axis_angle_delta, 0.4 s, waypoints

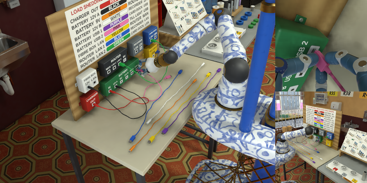R 620 -24 67, 81 0 -58, -58 4 -81, 13, tips 0 -13 144, 13 7 145, -13 8 145. Base. Camera -273 1089 975, 52 -61 -60, -80 -60 -8

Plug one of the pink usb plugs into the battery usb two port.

position: 0.6 -0.1 0.1; rotation: 0.02 -1.00 -0.02 10.3; gripper: 0.1; thumb: 0.0 1.2 -0.7; index: -2.3 -1.3 -1.5; middle: 2.3 -1.3 -1.5
base: 0.0 0.0 0.0
